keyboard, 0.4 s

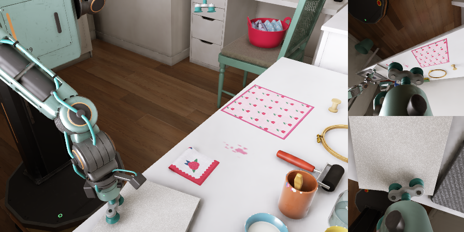R -143 610 456, 11 99 -1, -6 0 -100, 40. L 108 343 1093, 1 90 -43, 100 2 8, 40. Camera 647, 0 59 81, 100 0 0

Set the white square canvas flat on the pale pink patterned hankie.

R> d13 f1 s23
